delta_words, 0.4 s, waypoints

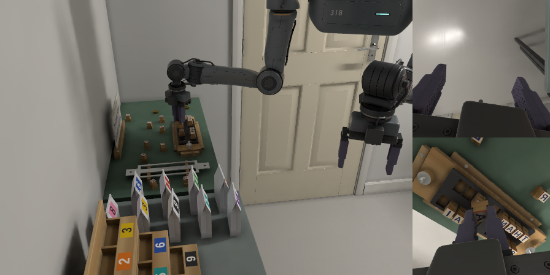R -127 669 1368, 0 100 0, -84 0 54, 17. L 359 482 726, 0 100 0, -95 0 30, 94. Base. Camera 773, -1 48 87, 100 2 0

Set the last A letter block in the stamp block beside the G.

R right 42 down 5 away 36 ccw 36 close 8 L right 0
